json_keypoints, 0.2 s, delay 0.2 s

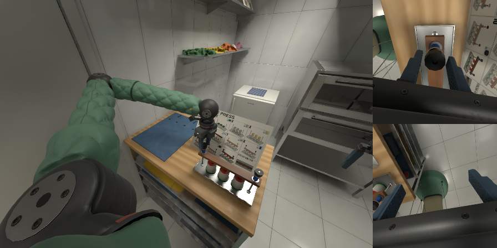R 670 -214 1200, 0 0 -100, 0 -100 0, 110. L 540 308 1085, 0 0 -100, 99 -16 0, 42. Base. Head 42 34. Camera 128 60 1543, 61 55 -57, 67 -74 0
{"right": {"points": [669.8, -213.5, 1320.0, 669.6, -148.6, 1200.0, 669.5, -278.6, 1200.0]}, "left": {"points": [539.8, 307.9, 1205.4, 570.5, 303.0, 1085.4, 509.6, 312.9, 1085.3]}, "base": [0.0, 0.0, 0.000], "head": [0.733, 0.597]}

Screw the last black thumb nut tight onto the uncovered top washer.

{"right": {"points": [669.8, -213.6, 1320.3, 669.6, -148.5, 1200.3, 669.5, -278.5, 1200.2]}, "left": {"points": [539.5, 308.3, 1206.2, 561.2, 306.9, 1086.2, 518.3, 309.7, 1086.1]}}
